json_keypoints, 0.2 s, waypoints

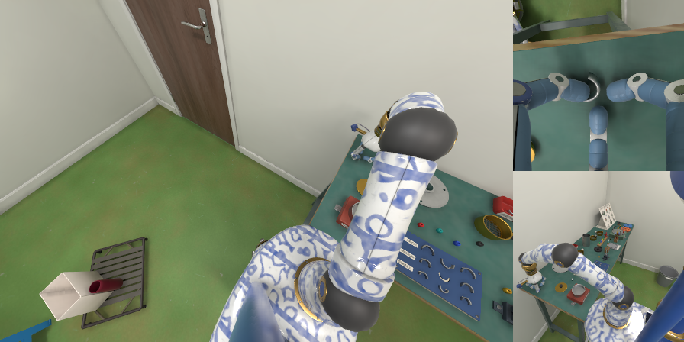R 595 62 5, 0 0 -100, 80 -60 -1, 20, tips 0 -18 133, 15 9 133, -16 9 133. Base. Camera -6 189 625, 40 28 -87, 58 -82 0
{"arm": {"points": [595.3, 61.5, 125.0, 578.8, 73.7, 5.2, 610.7, 50.1, 4.9], "thumb": [0.0, -18.0, 132.9], "index": [15.3, 8.5, 133.1], "middle": [-15.6, 9.1, 132.8]}, "base": [0.0, 0.0, 0.000]}

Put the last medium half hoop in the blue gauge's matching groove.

{"arm": {"points": [595.1, 61.4, 123.2, 579.1, 73.6, 3.3, 610.8, 50.1, 3.2], "thumb": [0.0, -18.1, 132.9], "index": [15.4, 8.5, 133.0], "middle": [-15.9, 9.2, 133.1]}, "base": [0.0, 0.2, 0.000]}
